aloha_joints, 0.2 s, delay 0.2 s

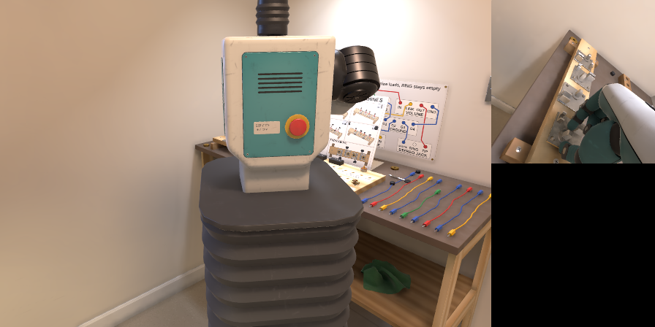R joints 54 -10 44 12 -61 -29, 698 -66 71, 6 3 -100, 84 54 7, 8, tips 15 31 124, 15 63 126, 6 44 73, -10 41 66, -21 40 59. Torso joints 394. Base. Camera -710 118 510, 93 -8 -35, -9 -100 -2
[0.945, -0.176, 0.774, 0.214, -1.067, -0.502, 0.08, 0.015, 0.031, 0.124, 0.015, 0.063, 0.126, 0.006, 0.044, 0.073, -0.010, 0.041, 0.066, -0.021, 0.040, 0.059, 0.394, 0.000, 0.000, 0.000]

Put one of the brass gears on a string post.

[0.946, -0.181, 0.834, 0.203, -1.124, -0.485, 0.08, 0.015, 0.030, 0.124, 0.015, 0.063, 0.126, 0.006, 0.044, 0.074, -0.010, 0.040, 0.066, -0.021, 0.039, 0.059, 0.394, 0.000, 0.000, 0.000]
